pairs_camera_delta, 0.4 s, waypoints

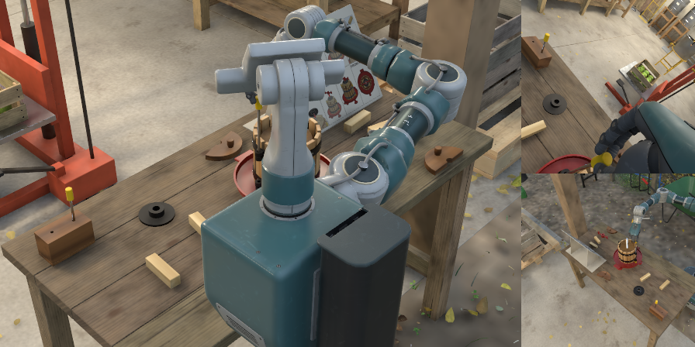R -6 -173 1772, 0 81 58, -90 -25 35, 8, tips 15 33 124, 24 54 125, 6 58 125, -10 43 57, -21 41 52. Base. Camera 1258, 0 -80 -59

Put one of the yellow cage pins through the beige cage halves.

position x=+0 y=+56 z=+41 grip=-8 thumb thumb_x=-1 thumb_y=+6 thumb_z=-1 index index_x=+0 index_y=-1 index_z=+0 middle middle_x=+0 middle_y=-4 middle_z=-1 ring ring_x=+0 ring_y=-1 ring_z=+1 little little_x=+0 little_y=-1 little_z=+1 | base forward=+0 left=+0 turn_left=+0.0
